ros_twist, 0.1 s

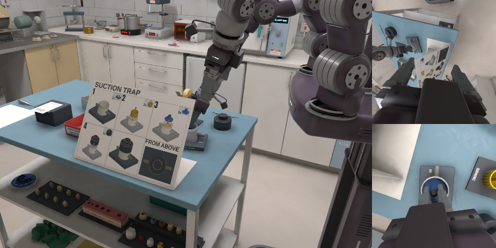R 509 -50 94, 40 13 -91, 30 -95 0, 20. L 367 265 370, 20 -31 -93, 25 93 -26, 94. Base. Camera 253 1008 613, 22 -87 -43, -97 -26 3

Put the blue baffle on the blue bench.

right_twist: {linear: {x: -0.006, y: -0.007, z: 0.150}, angular: {x: 0.00, y: 0.00, z: 0.00}}
right_gripper: {position: 0.000}
left_twist: {linear: {x: 0.000, y: 0.000, z: 0.000}, angular: {x: 0.00, y: 0.00, z: 0.00}}
left_gripper: {position: 0.094}
cmd_vel: {linear: {x: 0.000, y: 0.000}, angular: {z: 0.00}}
